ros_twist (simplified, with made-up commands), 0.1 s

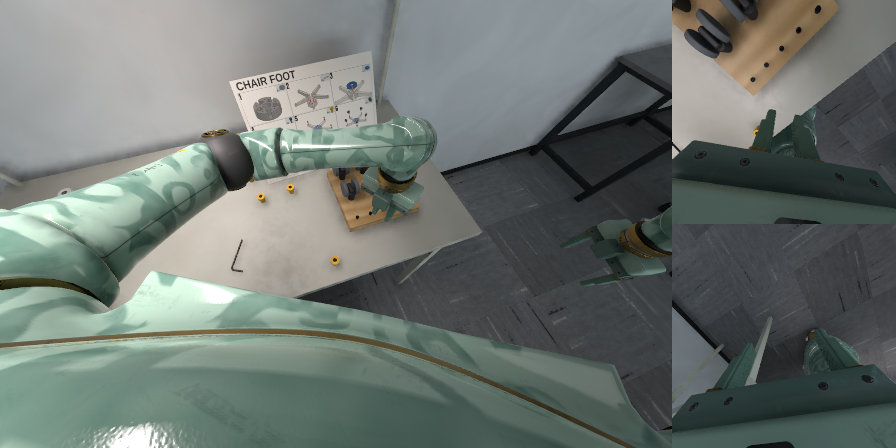R 391 -535 91, 0 0 -100, -97 -24 0, 84. L 400 -45 159, 0 0 -100, -44 -90 1, 24. Base. Camera 114 12 619, 45 9 -89, 19 -98 0

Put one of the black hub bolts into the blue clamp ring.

right_twist: {linear: {x: 0.000, y: 0.000, z: 0.000}, angular: {x: 0.00, y: 0.00, z: 0.00}}
right_gripper: {position: 0.084}
left_twist: {linear: {x: 0.036, y: 0.034, z: -0.100}, angular: {x: 0.00, y: 0.01, z: 1.89}}
left_gripper: {position: 0.024}
cmd_vel: {linear: {x: 0.000, y: 0.000}, angular: {z: 0.00}}
